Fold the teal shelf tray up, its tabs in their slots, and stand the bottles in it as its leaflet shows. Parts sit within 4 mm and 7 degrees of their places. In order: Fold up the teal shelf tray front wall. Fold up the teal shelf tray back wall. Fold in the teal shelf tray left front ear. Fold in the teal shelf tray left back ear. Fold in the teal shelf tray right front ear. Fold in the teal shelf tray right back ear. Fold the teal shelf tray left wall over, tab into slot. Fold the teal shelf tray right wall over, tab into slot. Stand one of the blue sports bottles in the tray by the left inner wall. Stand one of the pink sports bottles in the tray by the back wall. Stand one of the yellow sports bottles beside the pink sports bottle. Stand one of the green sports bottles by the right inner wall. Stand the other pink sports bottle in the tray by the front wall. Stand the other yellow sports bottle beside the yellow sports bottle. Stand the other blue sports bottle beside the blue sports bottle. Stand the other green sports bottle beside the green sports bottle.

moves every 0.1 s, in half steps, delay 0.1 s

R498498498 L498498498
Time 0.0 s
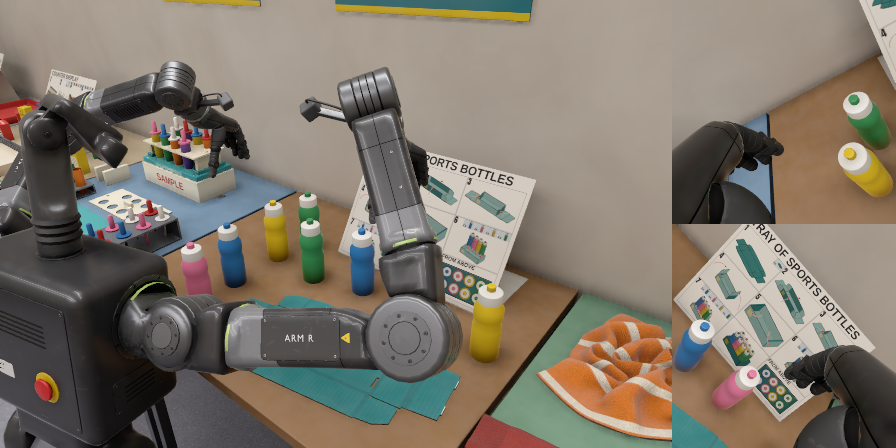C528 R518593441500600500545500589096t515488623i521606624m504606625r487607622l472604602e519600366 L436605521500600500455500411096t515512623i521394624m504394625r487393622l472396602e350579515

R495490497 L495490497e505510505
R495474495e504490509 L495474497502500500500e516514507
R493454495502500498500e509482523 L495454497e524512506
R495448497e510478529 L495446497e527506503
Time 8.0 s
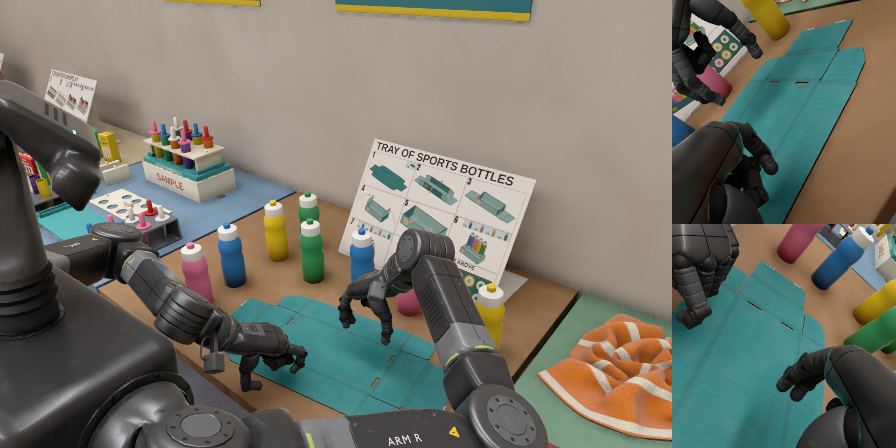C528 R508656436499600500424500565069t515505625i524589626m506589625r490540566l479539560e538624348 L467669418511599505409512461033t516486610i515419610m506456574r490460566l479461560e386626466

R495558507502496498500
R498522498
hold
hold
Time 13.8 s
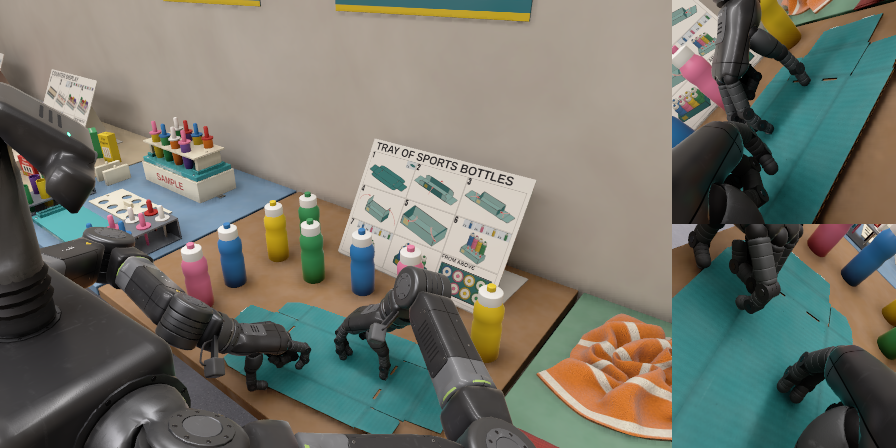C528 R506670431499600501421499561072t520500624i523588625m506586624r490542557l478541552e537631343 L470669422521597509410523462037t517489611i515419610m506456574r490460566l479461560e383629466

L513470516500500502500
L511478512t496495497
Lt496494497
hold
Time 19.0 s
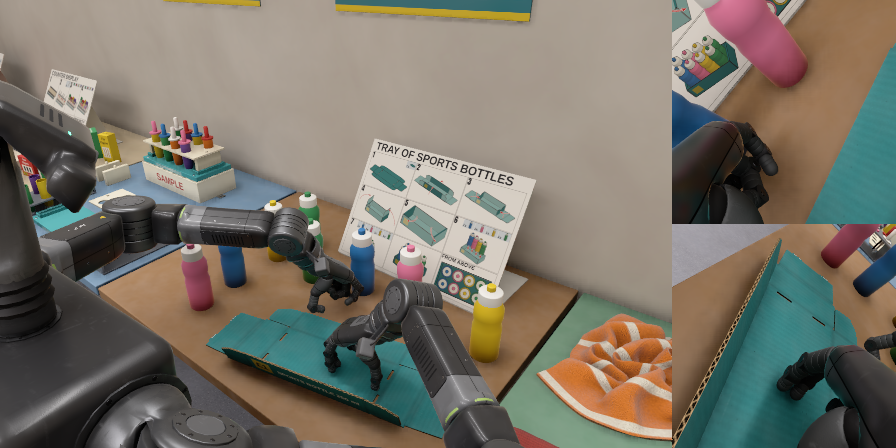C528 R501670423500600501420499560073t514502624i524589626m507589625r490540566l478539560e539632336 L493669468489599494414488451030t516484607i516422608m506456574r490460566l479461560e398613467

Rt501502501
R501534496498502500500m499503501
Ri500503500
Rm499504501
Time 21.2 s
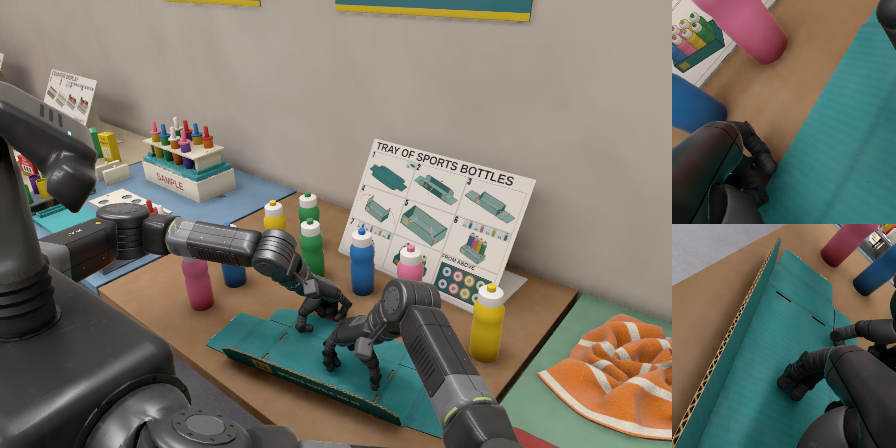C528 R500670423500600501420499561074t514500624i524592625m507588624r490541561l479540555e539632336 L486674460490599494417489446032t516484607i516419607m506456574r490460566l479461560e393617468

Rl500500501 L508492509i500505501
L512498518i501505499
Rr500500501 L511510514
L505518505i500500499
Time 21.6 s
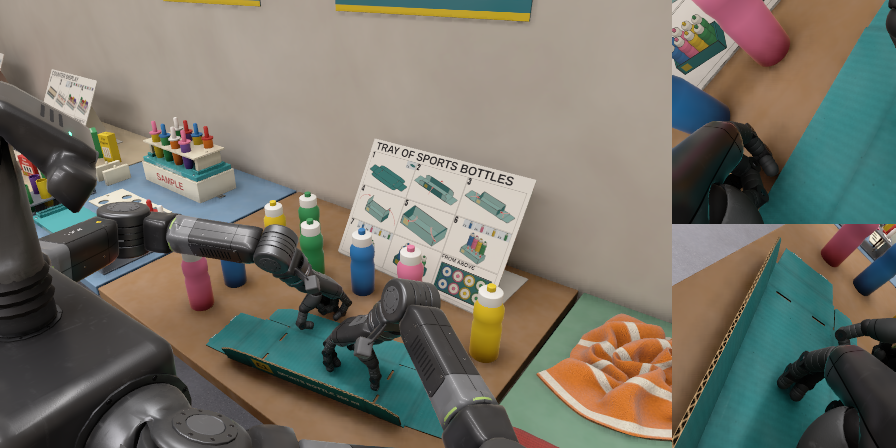C528 R500670423500600501420500561074t514501624i524592625m507588624r490540562l479540556e539632336 L487673461489599494417488446031t516484607i516422609m506456574r490460566l479461560e394616468

L497514494
L493508487i500498501e494496503
L493508485
L494506489i499498502
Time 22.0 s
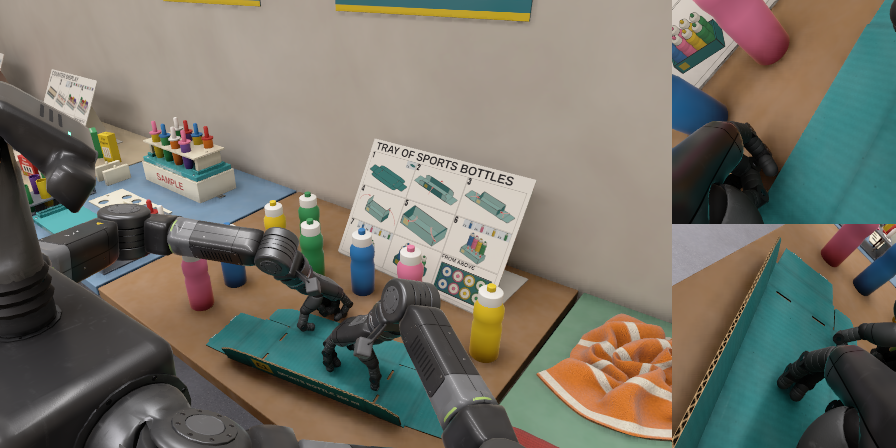C528 R500670423500600501420500561074t514500624i524592625m507588624r490540563l478540557e539632336 L487674461490599494417488446030t516484607i516423606m506456574r490460566l479461560e394616468

Li500499502
L499504494497500505500
L500494498494500509500
L502484498491500514500i500502501
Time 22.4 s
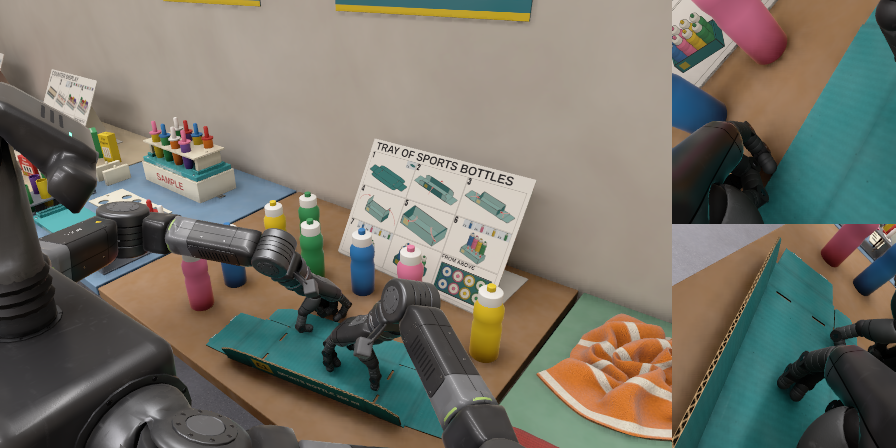C528 R500670423500600501420500561074t514500624i524592625m507588624r490540563l478540557e539632336 L486674460490599494417489446032t516484607i516420607m506456574r490460566l479461560e394616468

L501474496489502518500i500503500
L501468494491502514500i500505500
L498466490i501506499
L496468489500500498500i501507498
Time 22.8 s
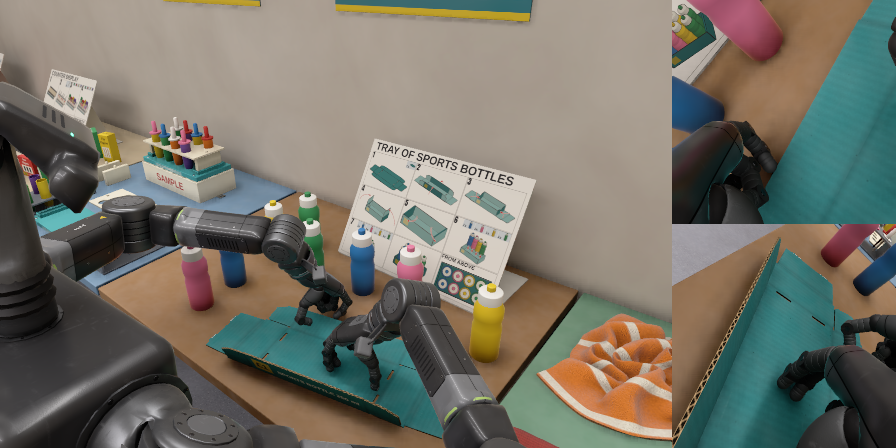C528 R500670423500600501420500560074t515500624i524592625m507588624r490540563l478540557e539632336 L486670459480597487419476447033t516485607i515417610m506456574r490460566l479461560e398613468

L496478491i502509497
Li502510496
Li502510496
Li502510496
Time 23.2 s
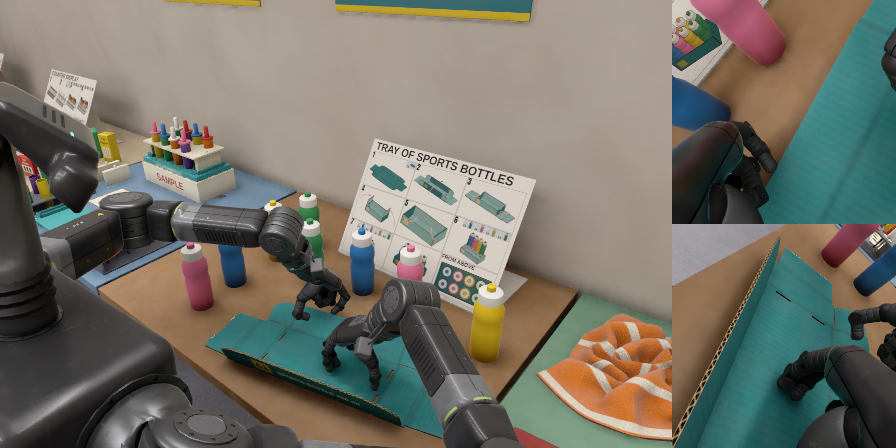C528 R500670423500600501420500560074t514500624i525592625m507588624r490540563l478540557e539632336 L485666458480597487419476447033t516484607i515418609m506456574r490460566l479461560e397611468

Li502510496
L498490492502502498500i502510496
L495478485505502493500i502510497
L489474474506502491500i502510497
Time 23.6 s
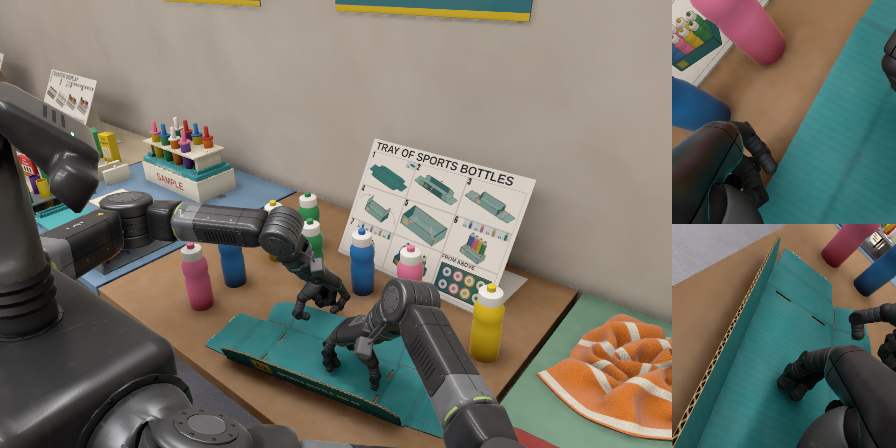C528 R500670423500600501420500560074t514500624i525592625m507588624r490540563l478540557e539632336 L485666458480597487419476447031t516484607i516420607m506456574r490460566l479461560e397611468

L483476467506500489500
L478484461504500491500
L477492458e486494503
L477504458
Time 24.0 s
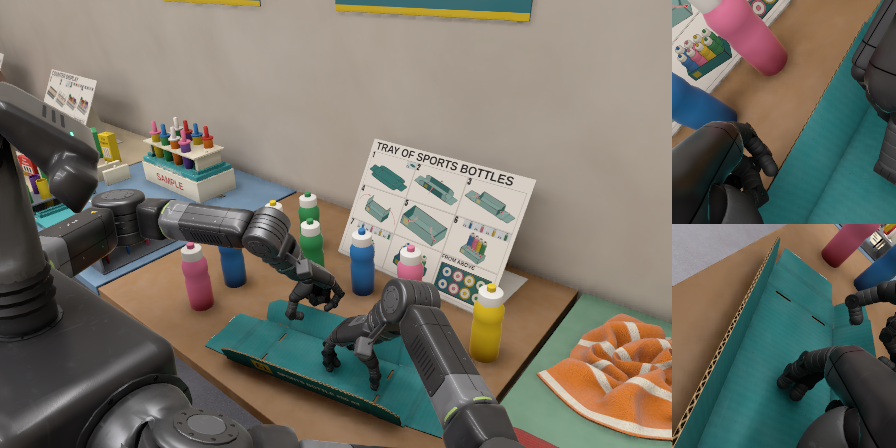C528 R500670423500600501420500560074t514500624i525592625m507588624r490540563l478540557e539632336 L482661452487599491418485446030t516484607i516423606m506456574r490460566l479461560e393610469

L477518458i500505500
L476528460i500503501
L478528461
L478534460i500504502
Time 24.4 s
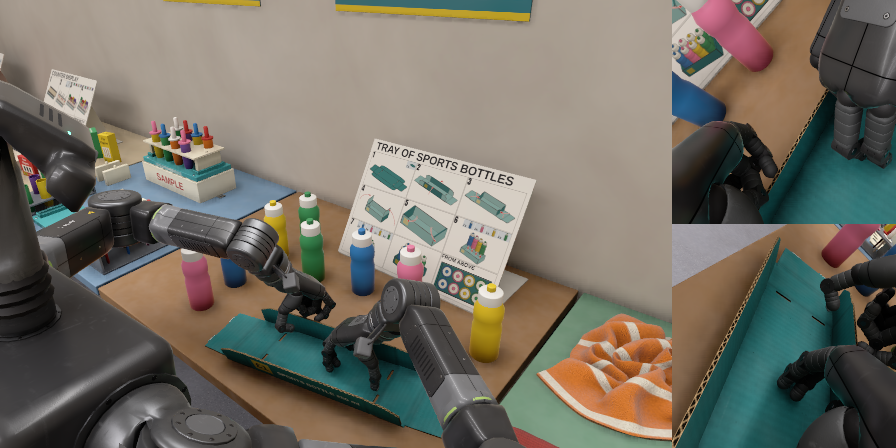C528 R500670423500600501420500560074t514501624i524592625m507588624r490540563l479540556e539632336 L478662445489599492418486445029t516484607i516424605m506456574r490460566l479461560e391611469

L480538459
Rt503505501 L483542465
Rr500501500 L489534474
L492516481i501511502
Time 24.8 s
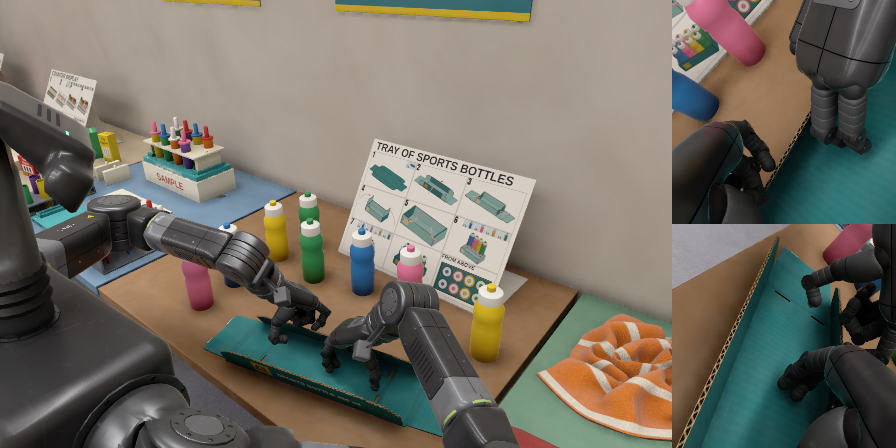C528 R500670422501600502420499560074t512500624i524591625m506588625r490540562l479540556e539632335 L476665441491599493418489444033t516485607i515417606m506456574r490460566l479461560e390613469

L498484492i501513503
L504456497i502515502e509466504
L504436499i502516499e509456504
Ri499498501 L502444498i502512498
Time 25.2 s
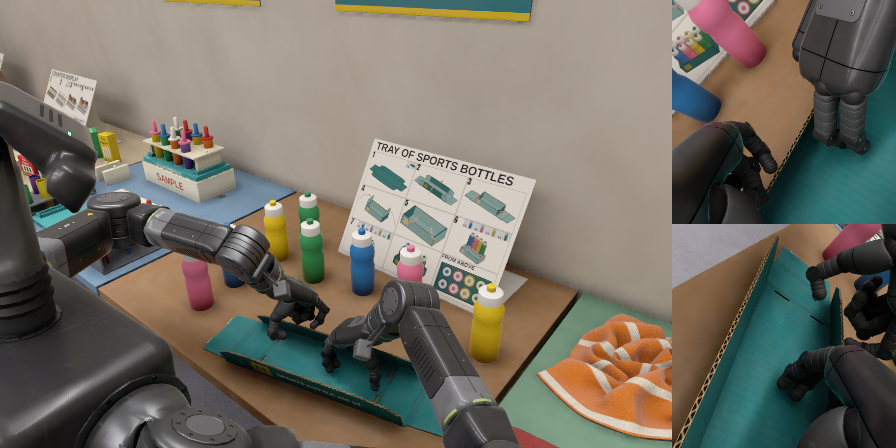C528 R500670422501600502420499560074t512500624i524591625m507588625r490540562l478540556e539632336 L475662441489599492418486445032t516485607i515418610m506456574r490460566l479461560e391610469

R506534497t501507500i499497500r500500499l501500499 L502468502i500496499
Rt502508500m499500500 L502492502i499491500
Rt502510500i499496500m499499500r500501498l500500498 Li499492500
Rt501508501i499497501m499500501r500501498
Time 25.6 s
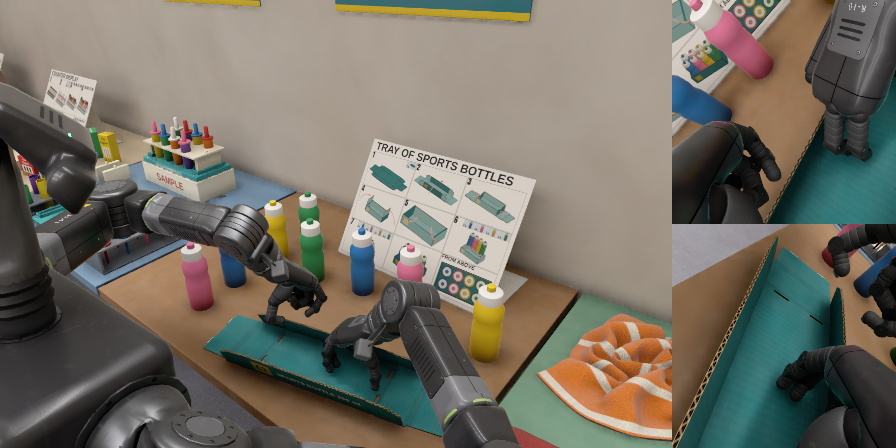C528 R500670423500600502420499560075t514500624i525591625m507588625r490541562l479540556e539632336 L475653440488599492417485446027t516485607i517428608m506456574r490460566l479461560e392606470

Rt501507501m499501501
Rt501506501i498498501
Rt501505501r500500501l501500500 L502502502
Rm499502501r500499502l501500501
Ri499499500l501499502
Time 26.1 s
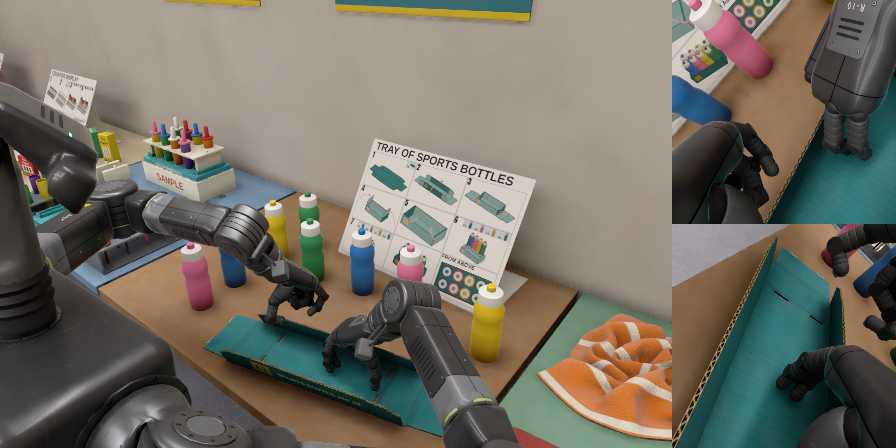C528 R500670423500600501420499560075t514500624i525591626m507588625r490541561l478540555e539632336 L475653440487599491417485446030t516485607i516422608m506456574r490460566l479461560e392606470

Rt501506501i499498500m500501501
Rt501507501i499497500l500500501
R504532497l500501499
R504520497t501505500i499498500m499501500l500501500
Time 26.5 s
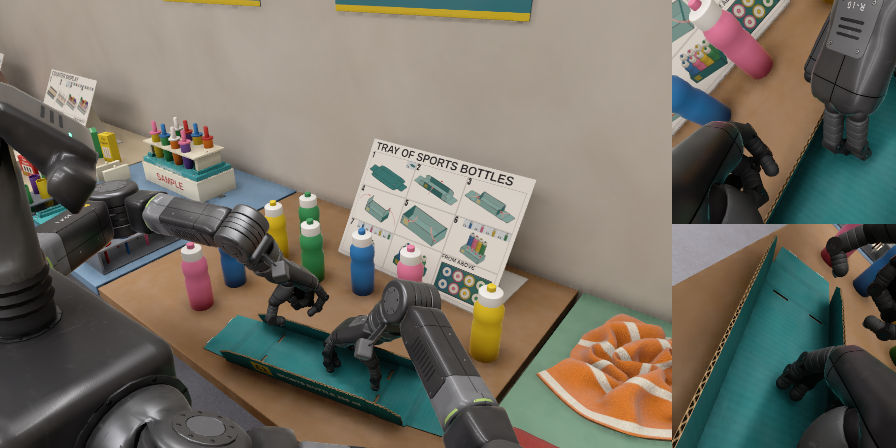C528 R501670423500600502420499560074t514500624i525591626m507588625r490541562l479539556e539632336 L475653440487599491417485446030t516485607i516422608m506456574r490460566l479461560e392606470

R503504495t501503500i499500500m499503500r500500502l500500502
R503486495496500501500t501500500i499502500m499504500l501499503
R498472492498498500500r500500502l501499503e506482501
R485472485498492502500r500500502 L498498498
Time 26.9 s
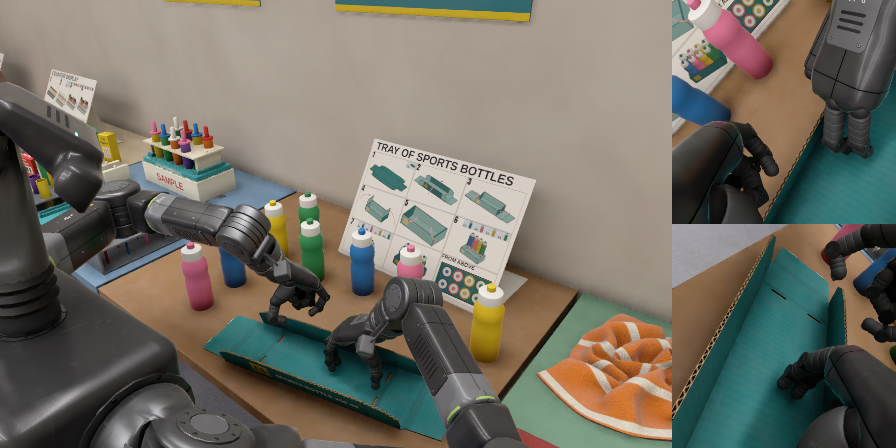C528 R501668422500600500420500560075t515502624i524592626m506592625r490540564l479539558e539631336 L476654441487599491417484446030t516485607i516422608m506456574r490460566l479461560e392606470

R477484476500488502500r500500502l500500501
R480504480500490500500
R487516486500494500500
R493520493
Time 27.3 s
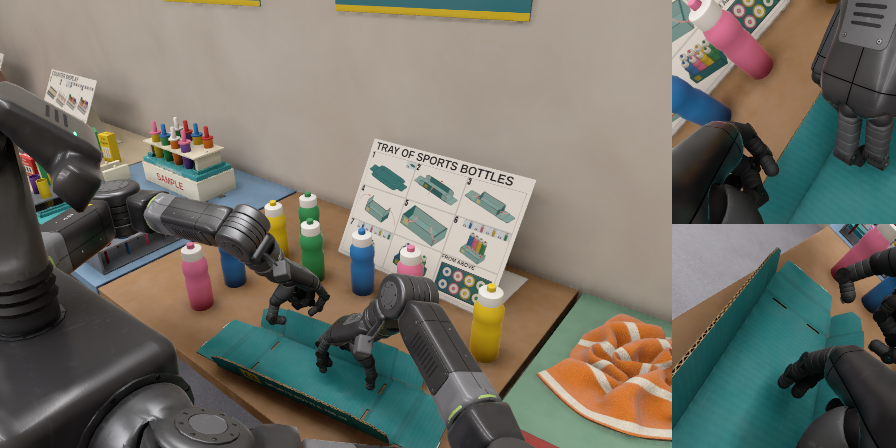C528 R498666419500600500416500555077t515501624i524593626m506592625r490540566l479539560e540630335 L476653440487599491417485446030t516485607i516422608m506456574r490460566l479461560e392606470

R498516498
R500510500
hold
R498500498
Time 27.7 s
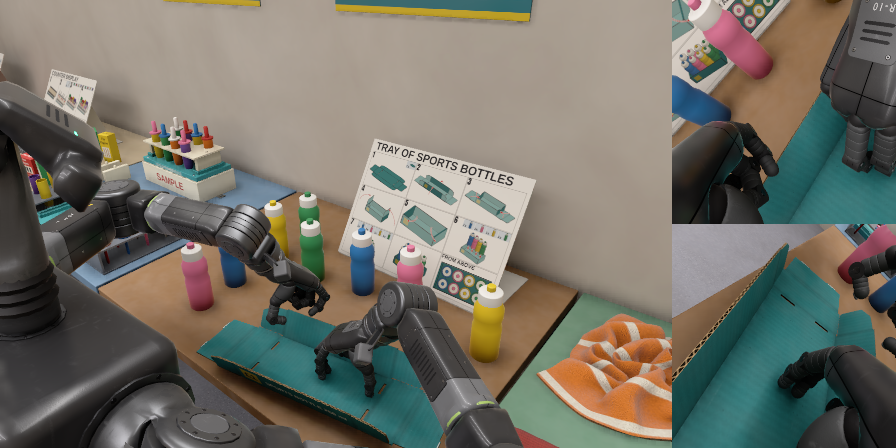C528 R498669418499600500416499554077t515501624i524593626m506592625r490540566l479539560e539631334 L476653441487599491417485446030t516485607i516422608m506456574r490460566l479461560e392606470

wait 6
R498502498
R498508498
R498512498
R498518498m500501501
